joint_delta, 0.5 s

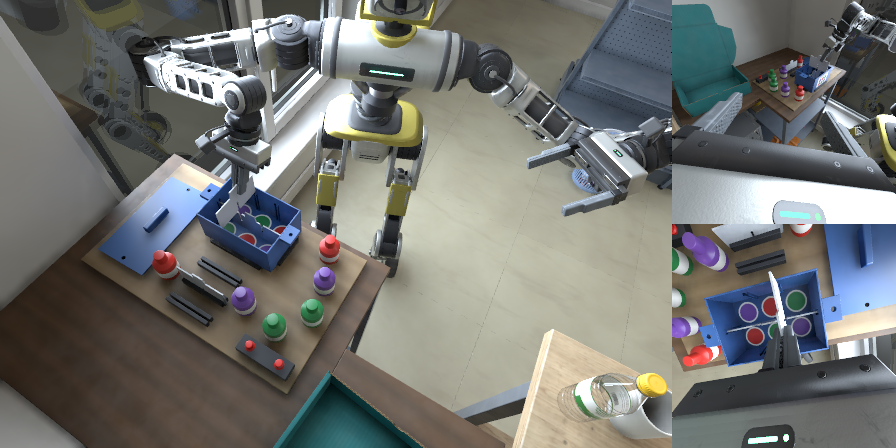R joints 79 71 -65 135 -101 101 83, 365 -279 156, 29 -12 -95, -38 -92 0, 2. L joints 23 59 22 105 -55 90 -47, 386 300 320, 32 -89 -32, -95 -28 -17, 110. Torso joints 406. Base. Camera 853 -41 837, -53 -3 -85, -13 99 5

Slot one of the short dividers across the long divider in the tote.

R426513457512409432509498
